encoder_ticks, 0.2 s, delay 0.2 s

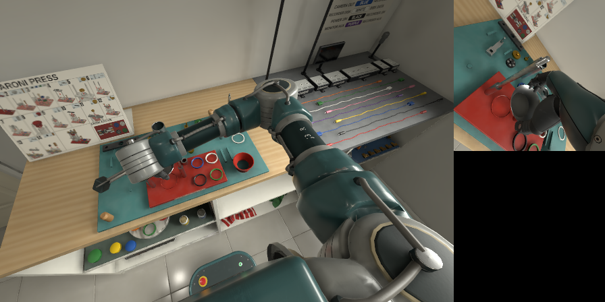R joints 78 18 -96 116 38 -94 85, 459 70 141, 2 -16 -99, 98 18 -1, 71, tips 15 5 125, 23 91 125, 6 91 125, -10 43 56, -22 41 51. Torso joints 730. Base. Camera 121 -27 640, 53 -20 -83, -36 -93 0
2934,2248,961,3365,2486,974,3020,71,15,5,125,23,91,125,6,91,125,-10,43,56,-22,41,51,730,0,0,2048

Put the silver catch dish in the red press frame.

2852,2246,913,3315,2386,1025,3030,57,16,19,124,24,84,125,6,84,124,-10,44,56,-21,41,52,730,0,0,2048
